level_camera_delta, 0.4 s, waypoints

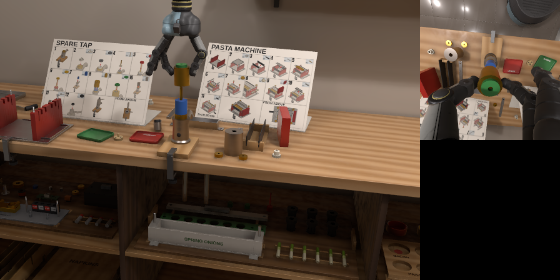R -77 343 1521, 1 100 0, -99 1 15, 43, tips 0 -35 176, 30 95 177, 0 32 178, -30 98 176. Camera 600, 1 35 94, 100 -3 0

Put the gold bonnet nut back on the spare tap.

R498540499500498501485t500514496i500500500m500479493r500500500
